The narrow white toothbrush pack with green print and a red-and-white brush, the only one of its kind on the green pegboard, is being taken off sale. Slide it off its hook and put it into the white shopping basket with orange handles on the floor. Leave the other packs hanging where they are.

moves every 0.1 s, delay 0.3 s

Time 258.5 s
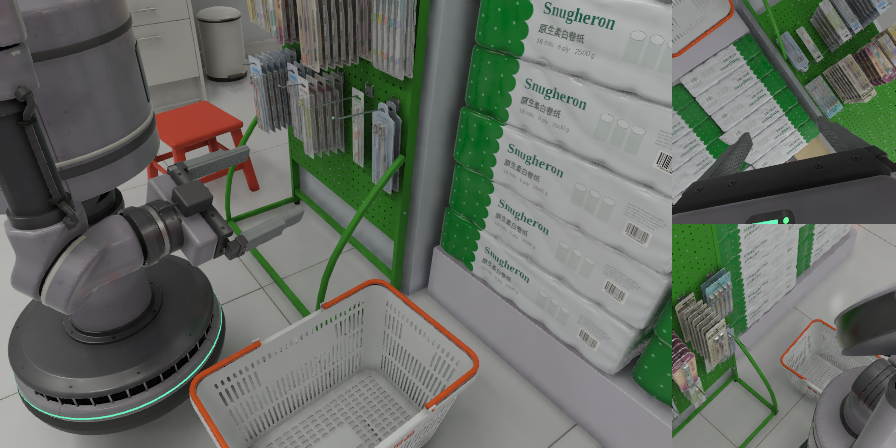C536 R479587391570507571436461566110e424505357

hold
R500502505497497500500
R501504513492492501496
R501507523486486501500
R499511531479480501497
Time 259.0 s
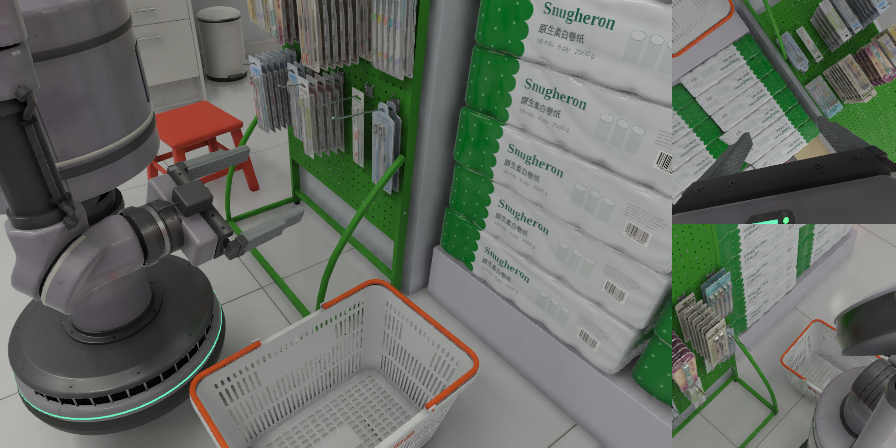C536 R479588392568508573435462566110e425504358

R498515536475475501500
R497517537473471501497
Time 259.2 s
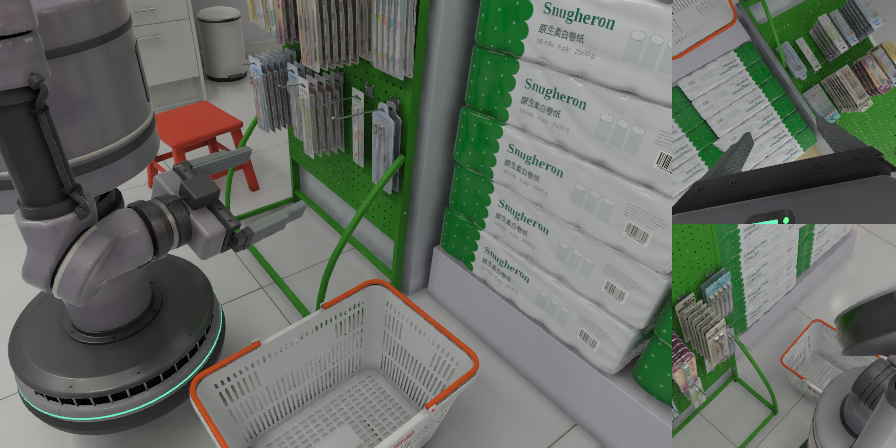C536 R479589397561517578429468562106e429500359

R496518536471470501500
R496518535471470501497
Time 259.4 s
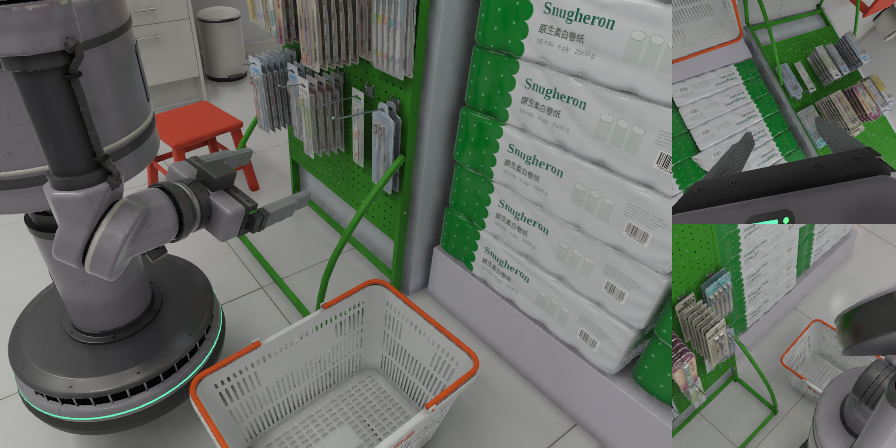C536 R479592405546532583418478553103e437493364

R497517534471470500500
R497516534472470499497
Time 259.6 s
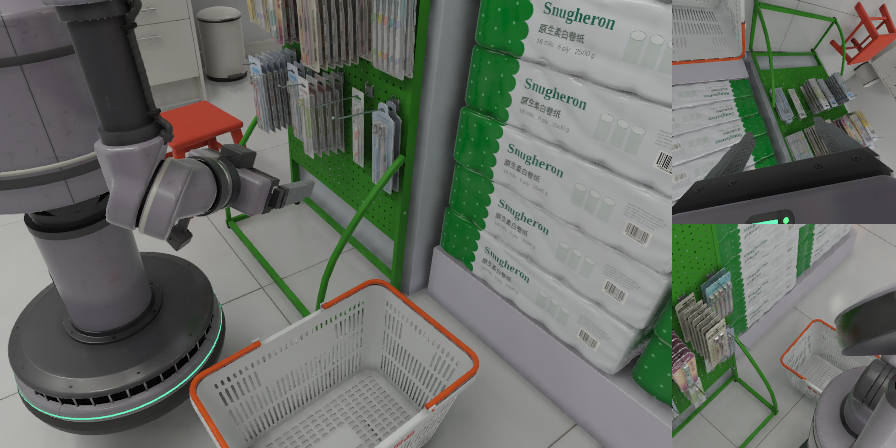C536 R478596413527550582408488537100e446485372

R497514533472470497500
R498513532472470495497
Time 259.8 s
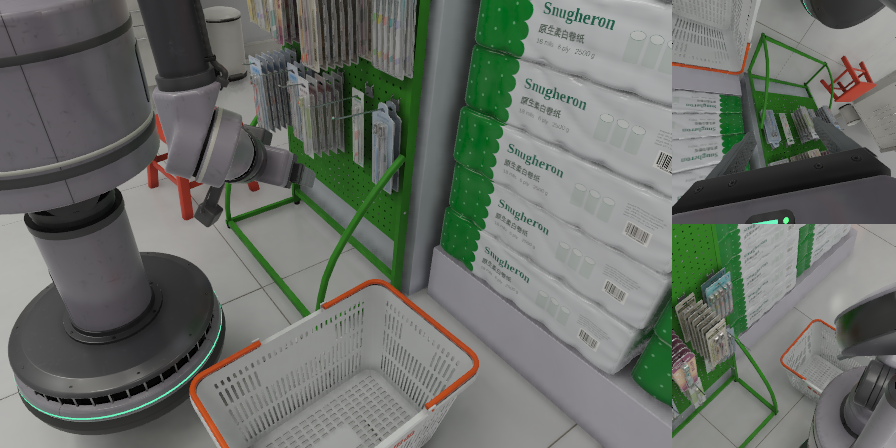C536 R477600421509567573402494517097e455478383

R499513531472471493500
R501512531472471491497
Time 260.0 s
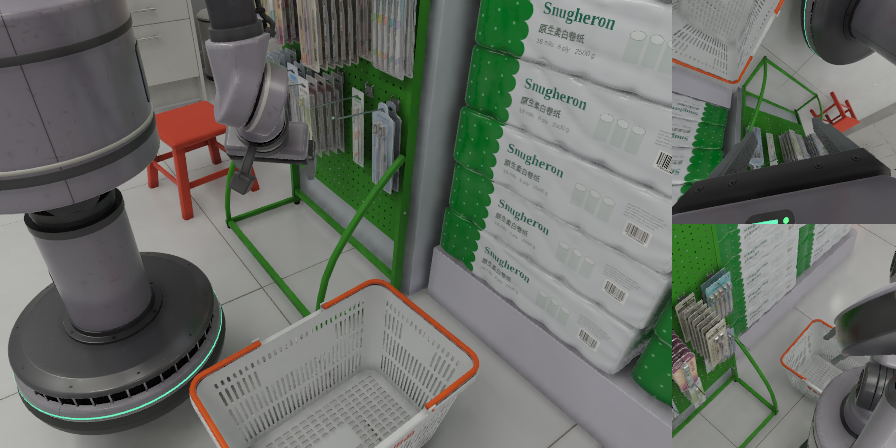C536 R477604428495581558400497495094e463471397

R503511531474471488500
R505511532476470484497
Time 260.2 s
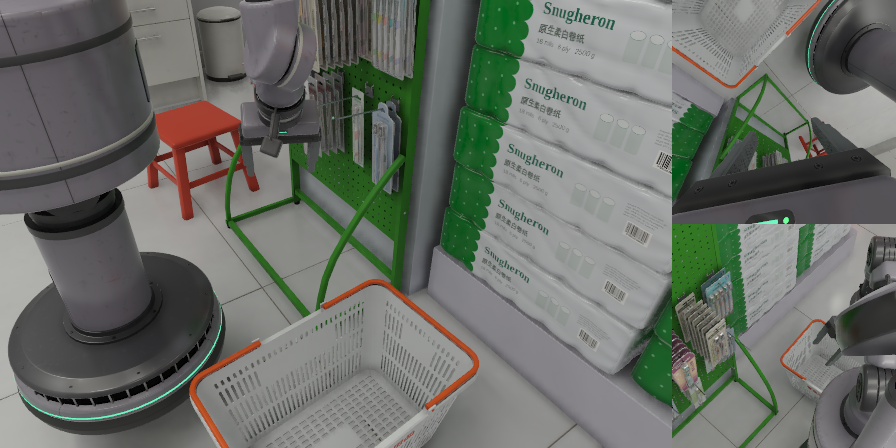C536 R477607435488592537404499473091e467466414

R505511533478470481500
R506510536482470477496
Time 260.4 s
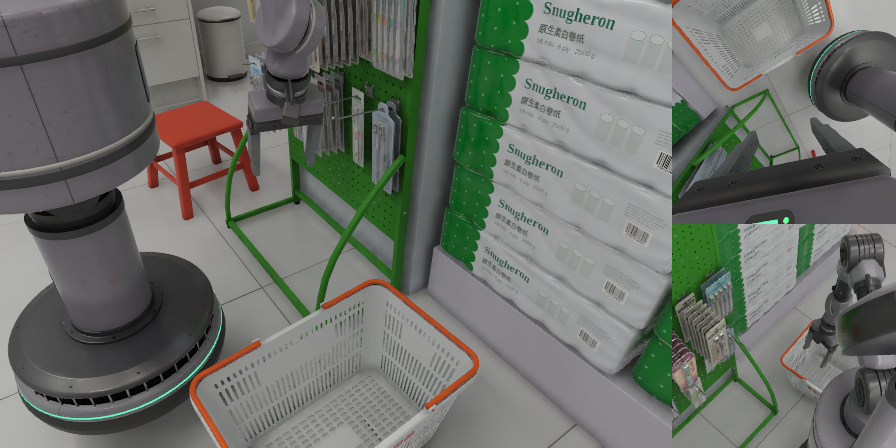C536 R477609442490598516412499453088e469464432

R508510539486469475500
R508509543490468474497
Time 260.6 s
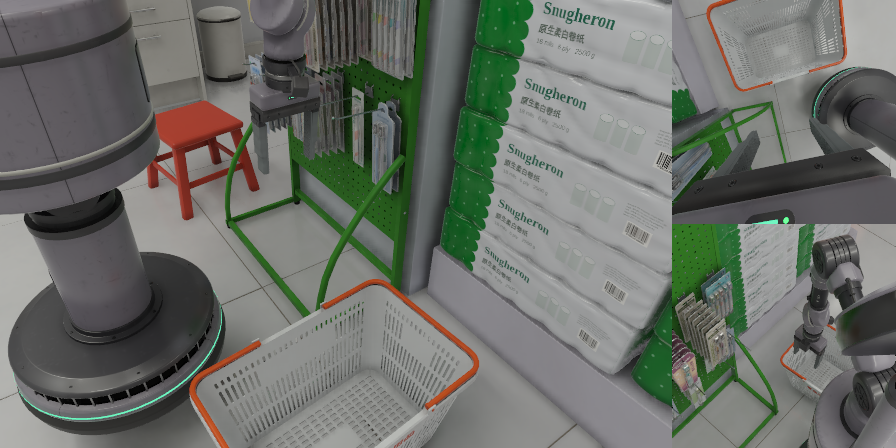C536 R478612450503600498425501433085e468464450

R505508542494468474500
R502506543497469474497
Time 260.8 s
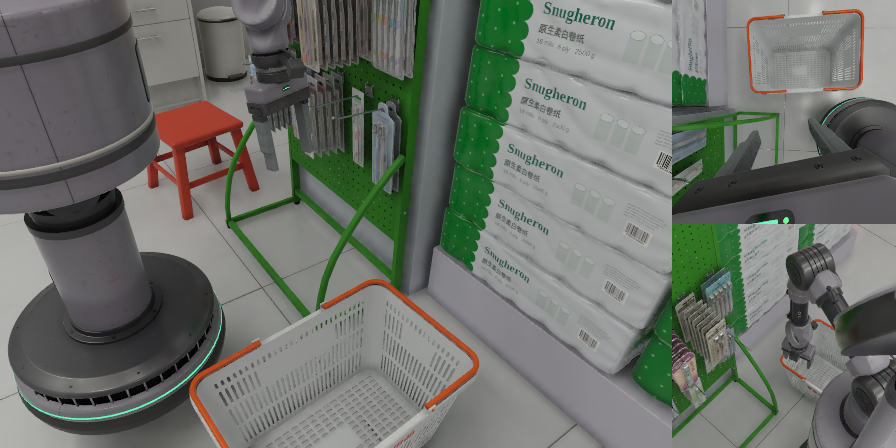C536 R480614458522597490444504417081e465468465

R501505544500470475500
R500505545501470476497
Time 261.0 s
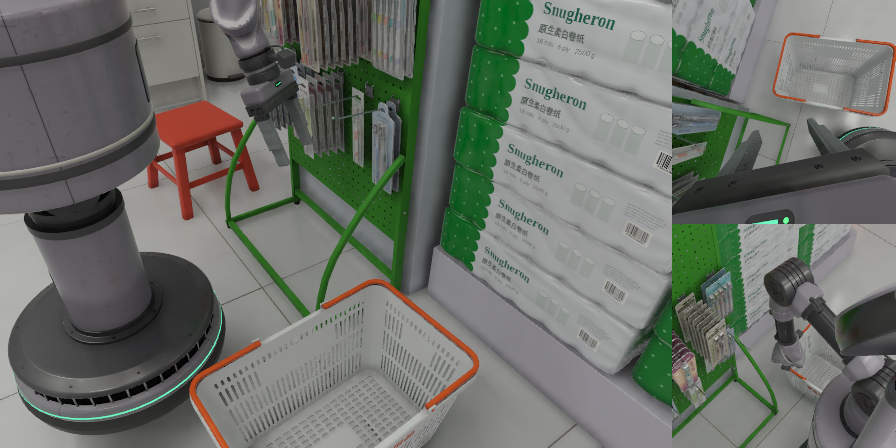C536 R481615468543590492467508406078e461475478

R501504544502471477500
R500503544503472477497
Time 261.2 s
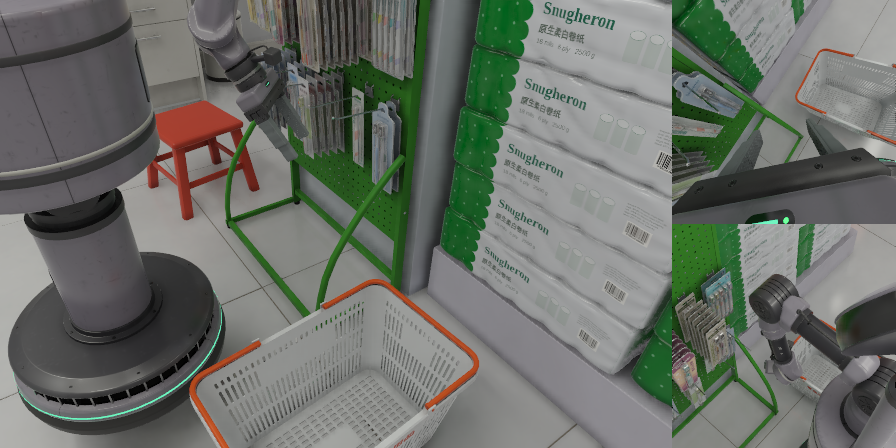C536 R482616478559581503491511401075e456484487

R499503542503474476500
R497502539503476476500
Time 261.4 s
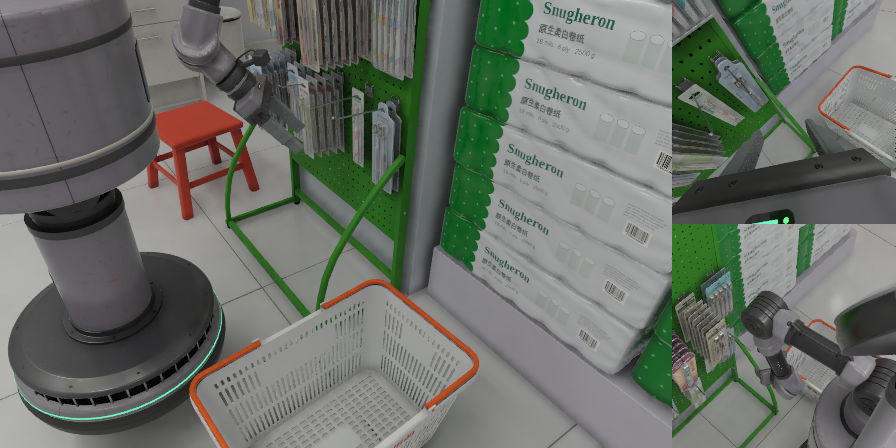C536 R482617486568572515509511401072e454489490

R495501530503481480500
R496501518502487486500
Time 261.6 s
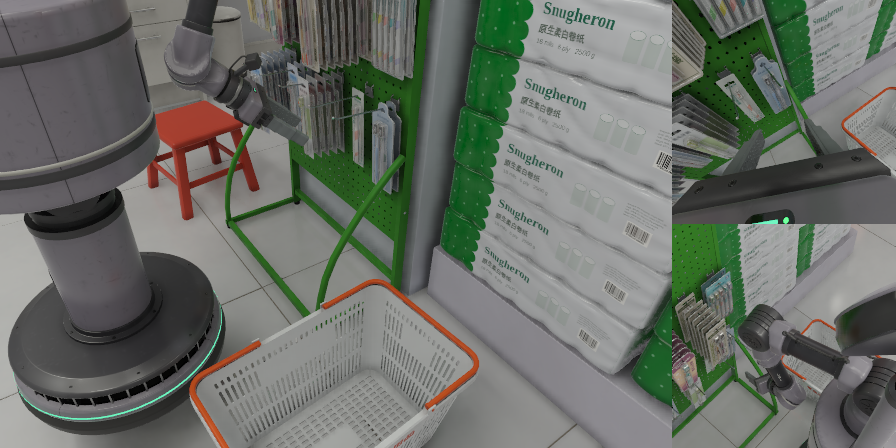C536 R482617498575556534536508407069e450504494

R498501509501492492500
R500501503
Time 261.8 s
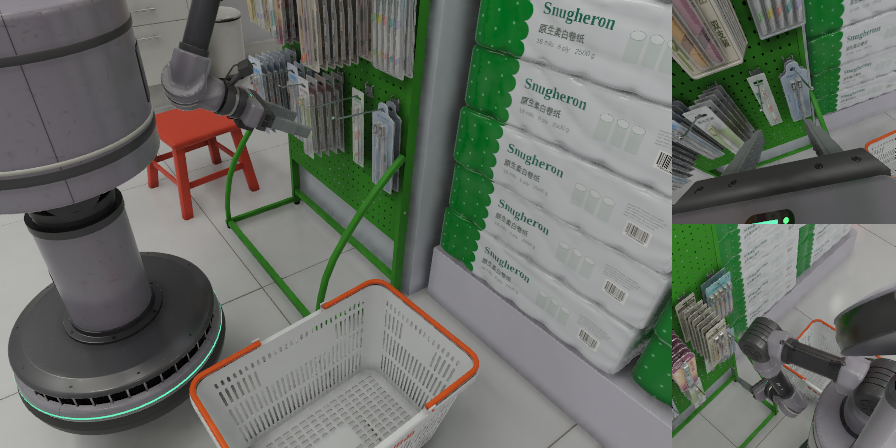C536 R480617506577544547550503414069e448513494

hold
hold
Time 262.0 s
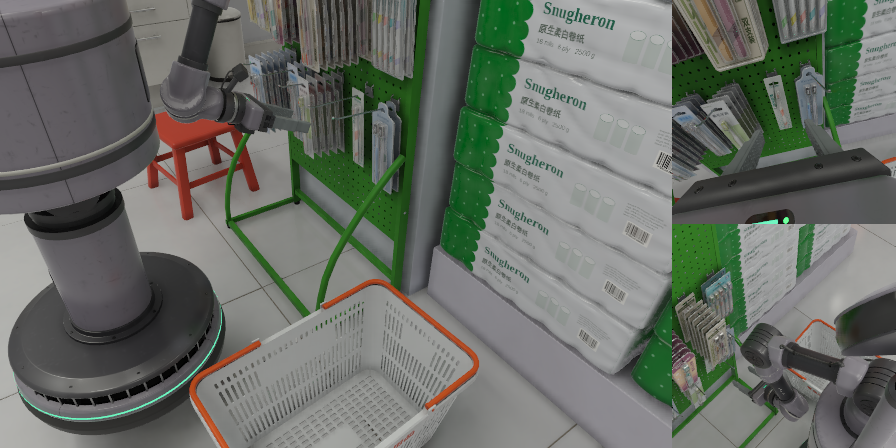C536 R480617508576538552556500417069e448517493

hold
hold
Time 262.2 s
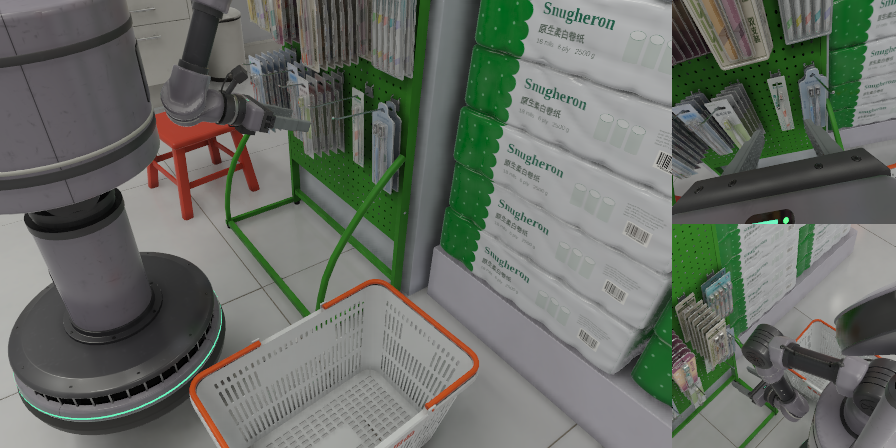C536 R480617509576538552557500418069e448517493

R500500500500500499500
R500503500
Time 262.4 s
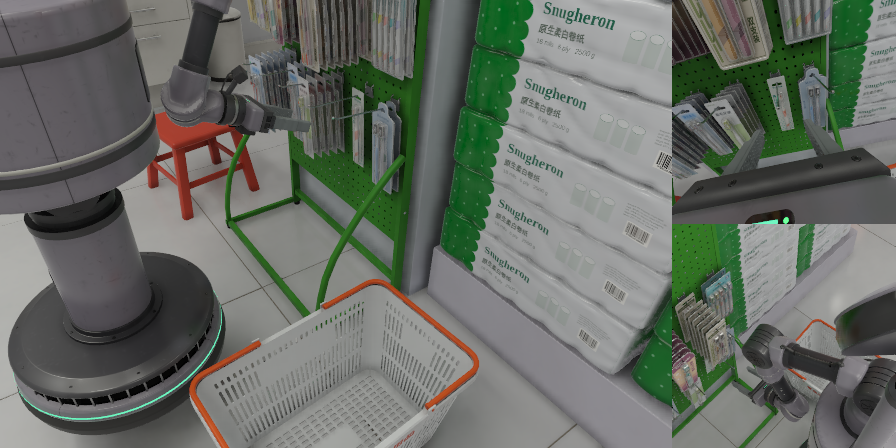C536 R480617509576538552557500417069e448517492

R500510500500500500500e500510500
R500517500e501516500
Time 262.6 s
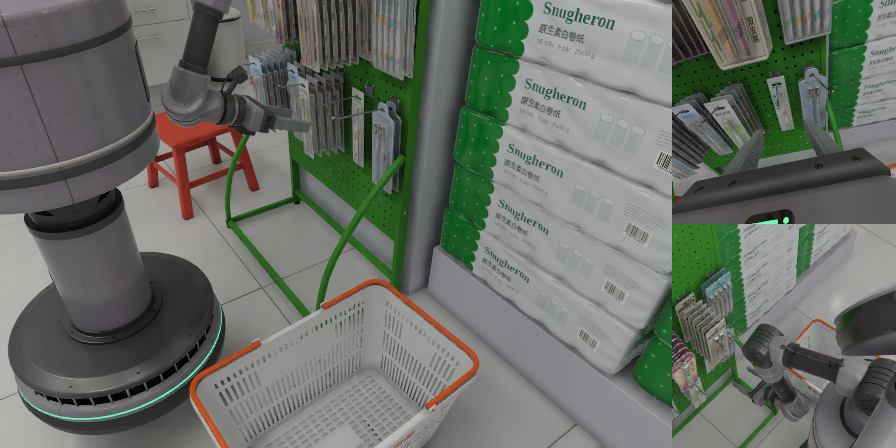C536 R480617509577537552557500418069e448517492

R500518500e501518500
R500513500e501514500
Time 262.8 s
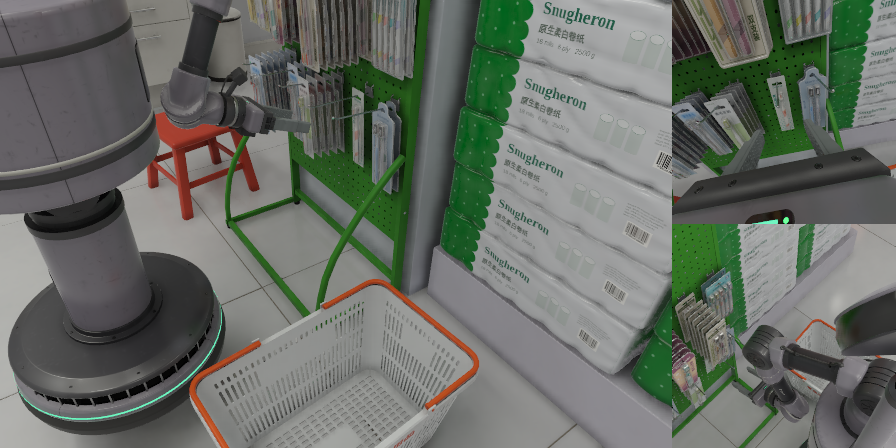C536 R480619509577537552557500418069e448520492

R500506500
hold
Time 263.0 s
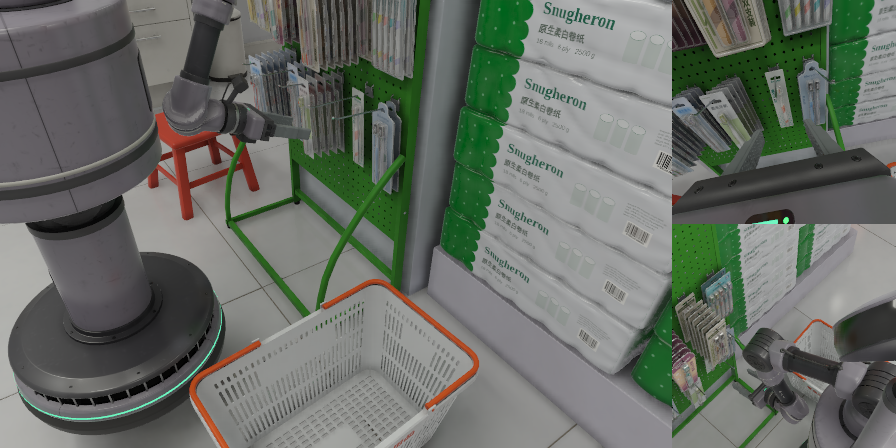C536 R480624509576537552557500418069e448524492

hold
hold
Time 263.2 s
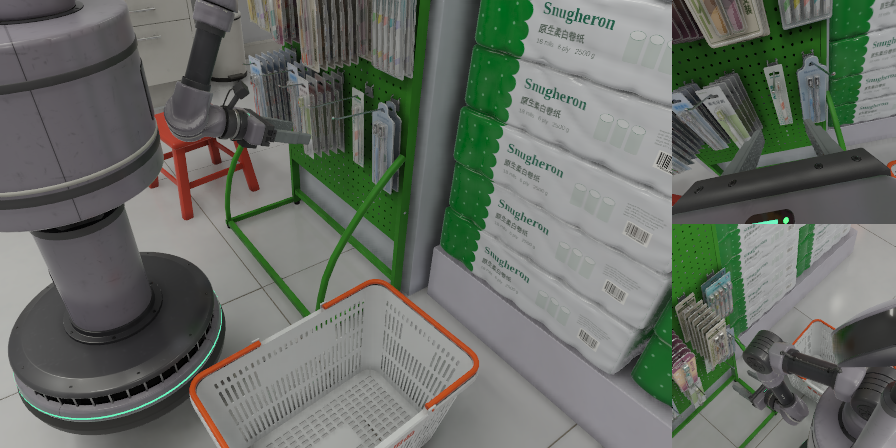C536 R480625509576537552557500418069e448525493

hold
R508504505501500499500
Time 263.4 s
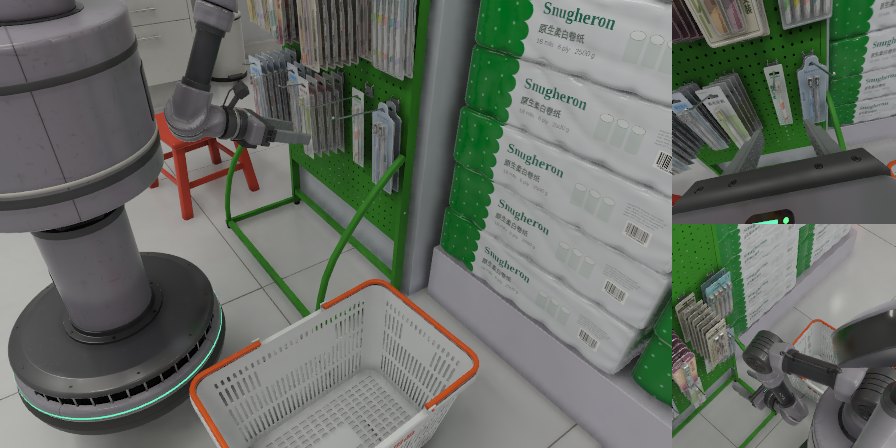C536 R480625509576537552557500418069e448525493

R516507511
R525510518502500498500
R533513524502501497500
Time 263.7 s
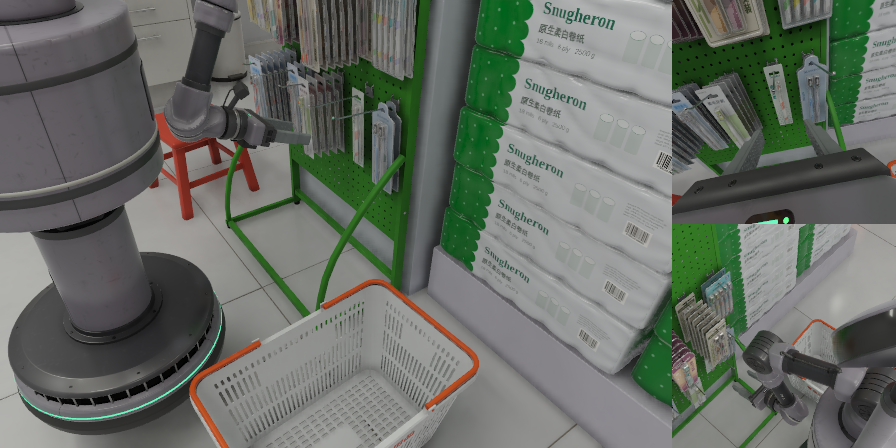C536 R480625509577537552557500418069e448526492

R537515527502501497500
R537514528502500497500
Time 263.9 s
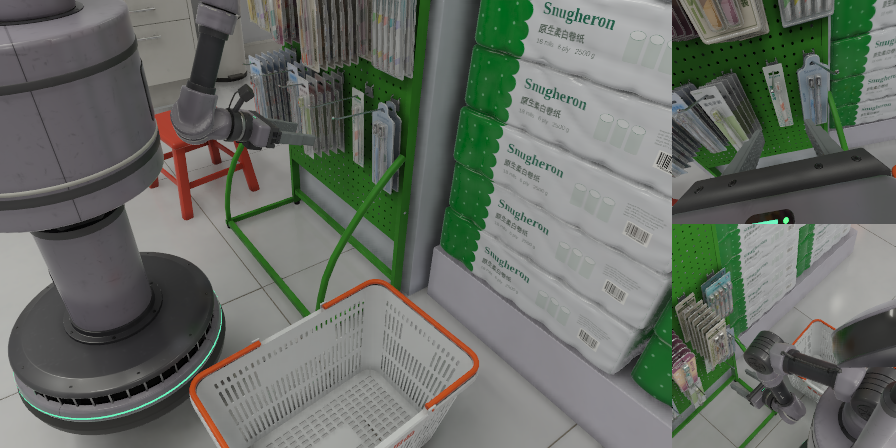C536 R483627511577536553557500417069e448527492

R538513527502499498500
R537511527502499498500
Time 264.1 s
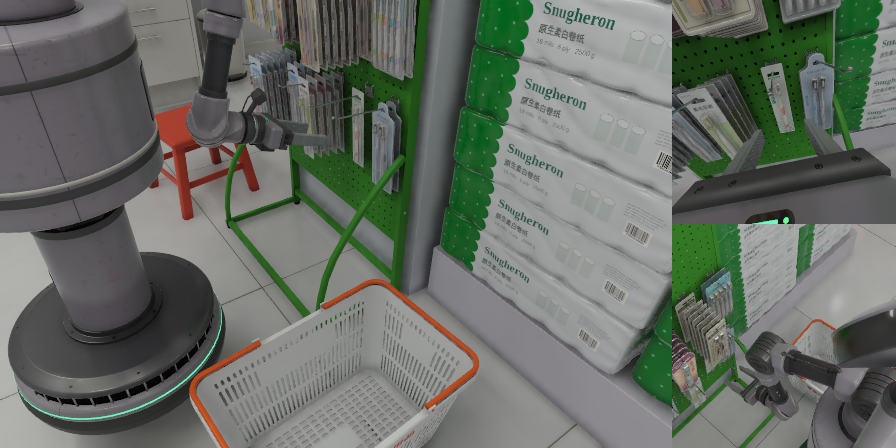C536 R493631518579532553556500417069e448531490

R531506523
R525503517500500500500
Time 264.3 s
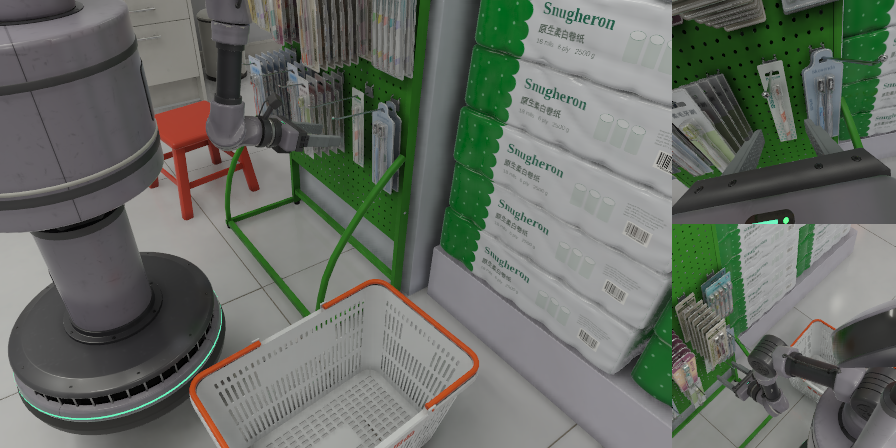C536 R501634524579528554556500417069e448536487

R518501512
R512501508
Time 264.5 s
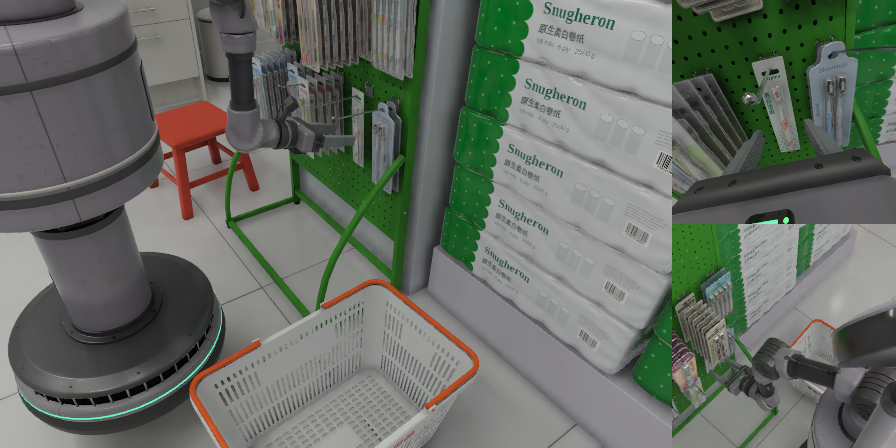C536 R509636530580526554556500417069e447540485

R507500505
R503500503
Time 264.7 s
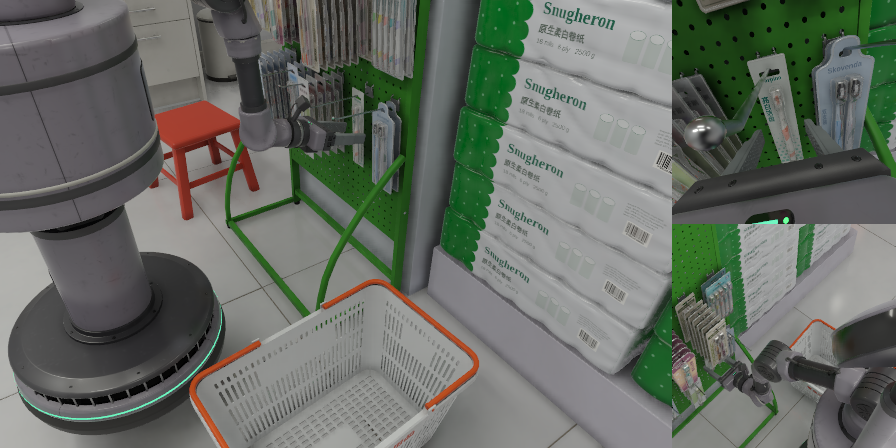C536 R515636533580525554556500417069e447541484

R501500501
hold
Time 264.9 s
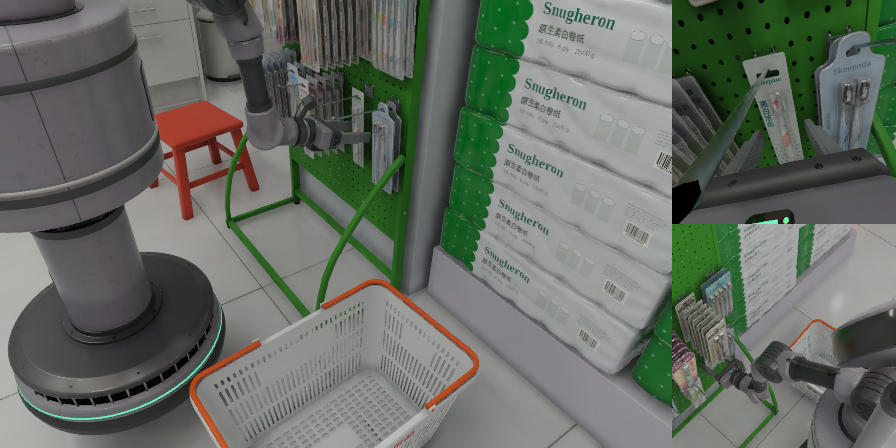C536 R517636535580526554556500417069e447542484

hold
hold
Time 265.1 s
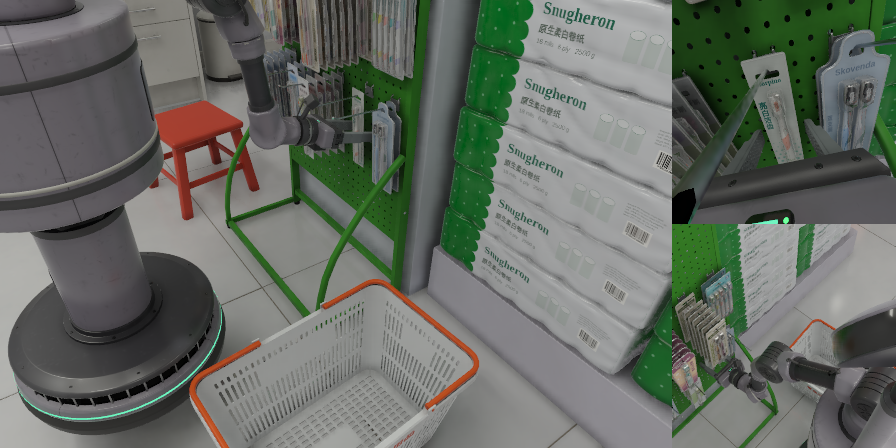C536 R517636535580526554556500417069e447542484

R500500500500500500474
hold
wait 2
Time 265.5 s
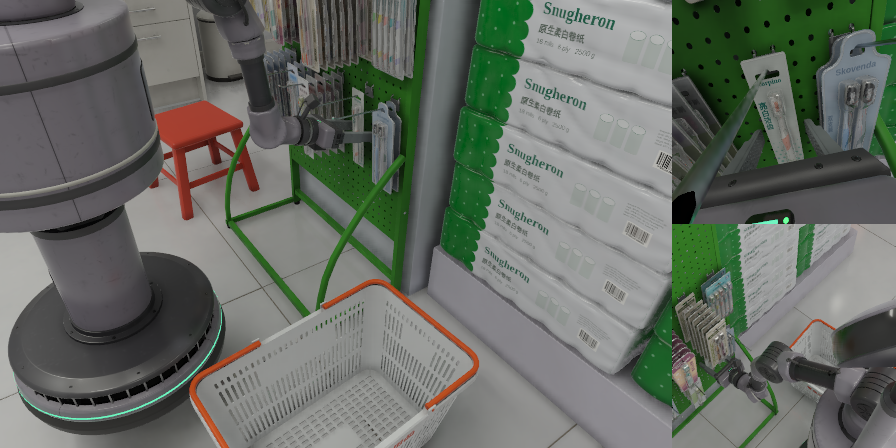C536 R517636535580526554556500417069e447542484

hold
hold
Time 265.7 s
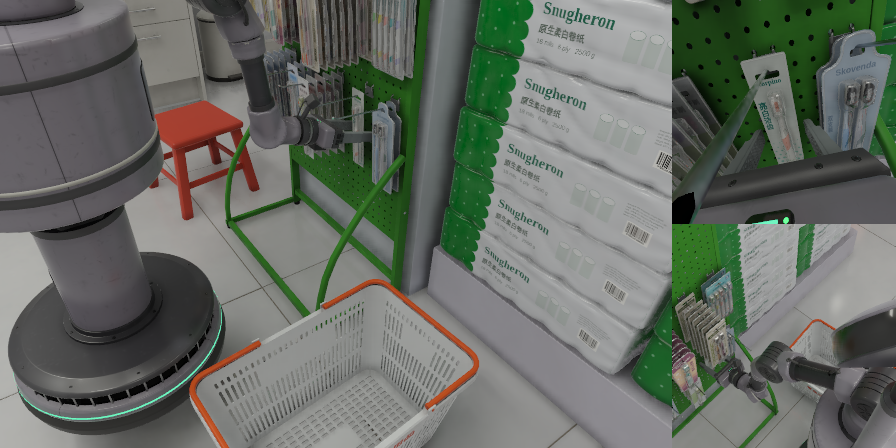C536 R517636535580526554556500417048e447542484

R497500498
R492498494
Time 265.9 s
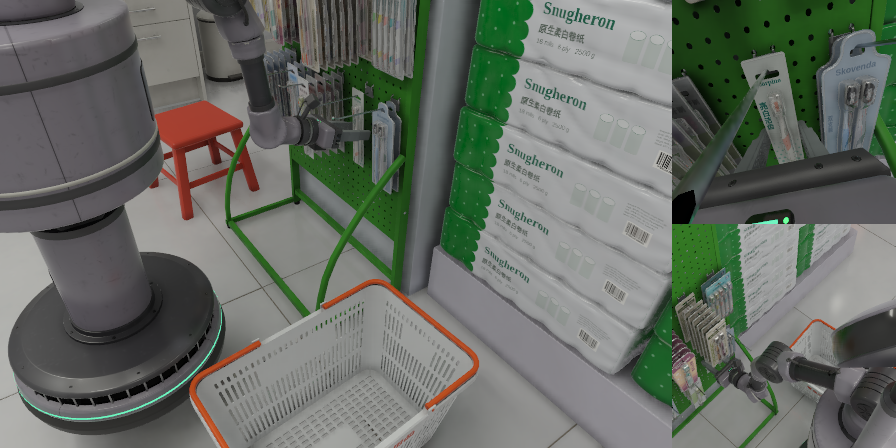C536 R517636535580526554556500417046e447542484

R484497489
R476499484
R471500480
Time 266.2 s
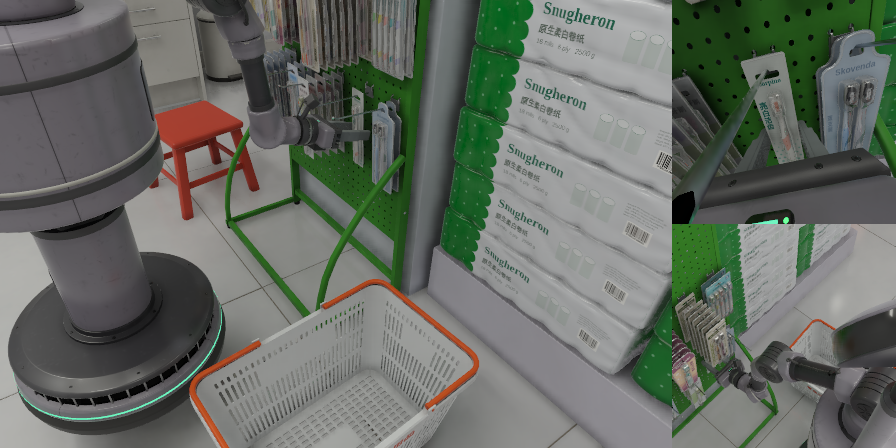C536 R516636534580526554556500417046e447540485

R468500477
R468500477
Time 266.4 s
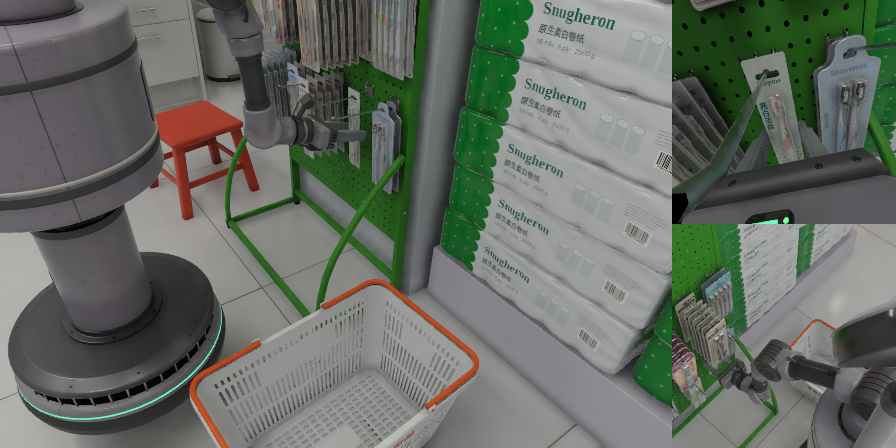C536 R513636532580527554556500417046e447539485

R469500478
R473501481
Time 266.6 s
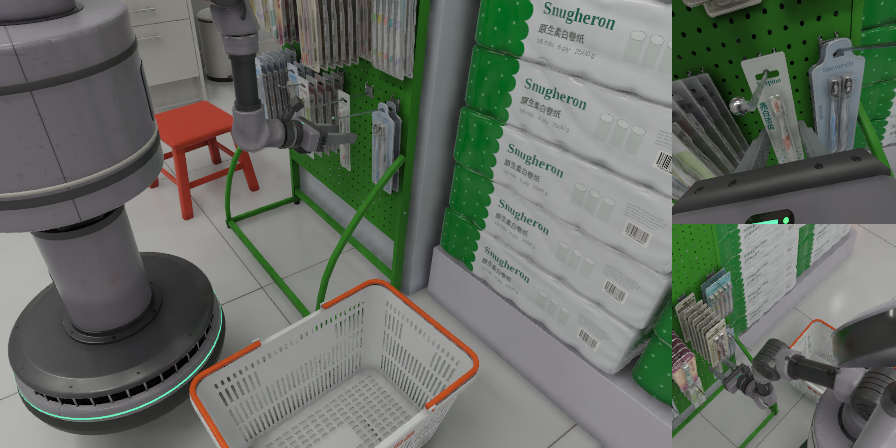C536 R505635527579527554556500417046e447538487

R480501486
R489501492500500499514
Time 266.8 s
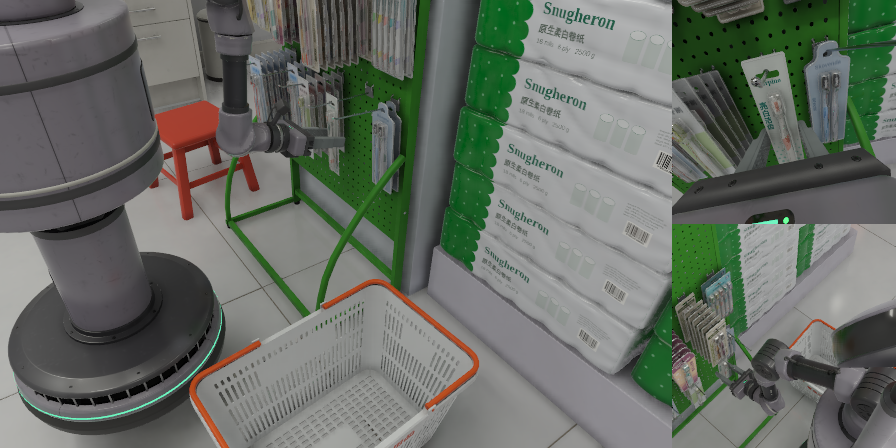C536 R498635522580527554556500417046e446538487

R496501497
hold
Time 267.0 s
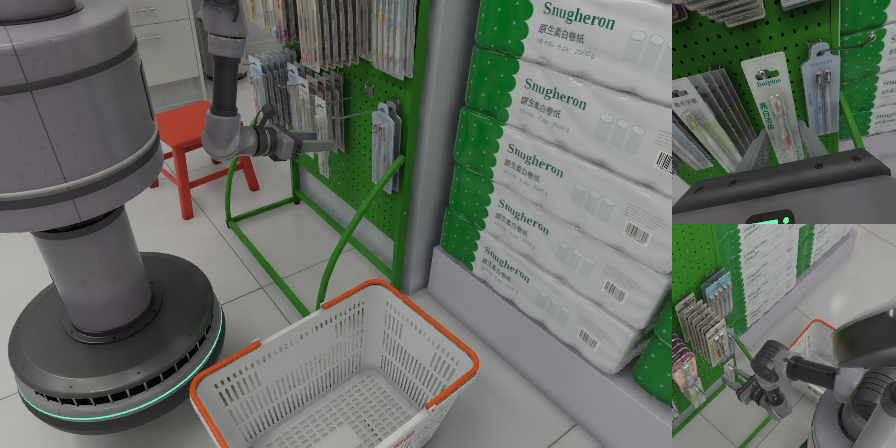C536 R492636518580527554556500417046e445539488

hold
R500498500499500501500
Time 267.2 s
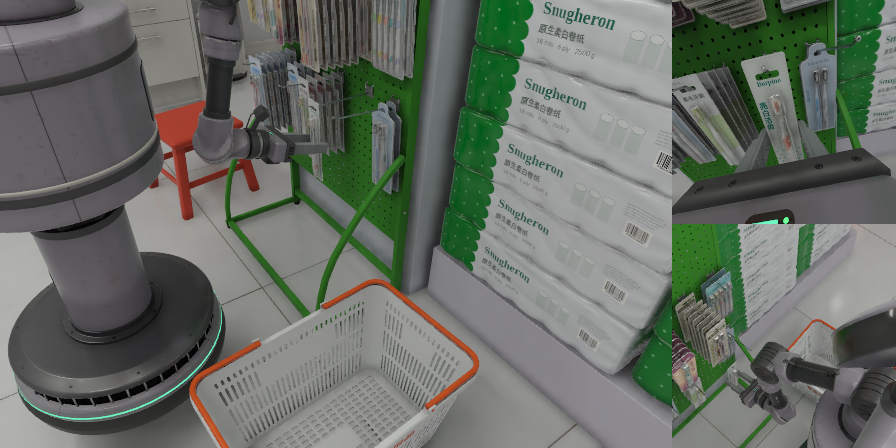C536 R490636516580527554556500417048e445539488

R500495500497500504500
R500491500495500508500
